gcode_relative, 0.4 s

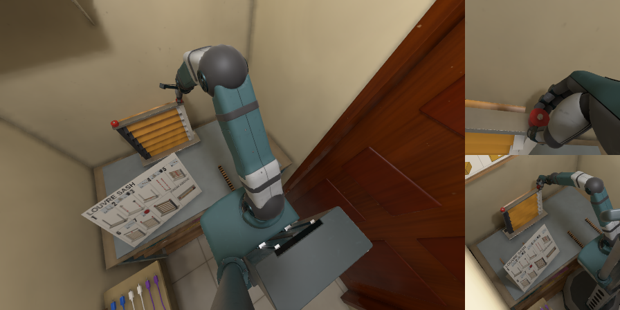R 719 62 1142, 16 33 -93, 92 -39 2, 25, tips 13 27 124, 21 66 125, 5 69 125. Base. Camera -1 141 1695, 45 -25 -86, -49 -87 0

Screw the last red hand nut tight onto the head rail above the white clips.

G91 G1 X0.5 Y1.6 Z0.4 A-3.5 B1.6 C4.2 S11.2
M100 (thumb) -4.5 -12.7 3.5
M100 (index) 0.2 5.7 1.5
M100 (middle) 1.2 6.4 1.3
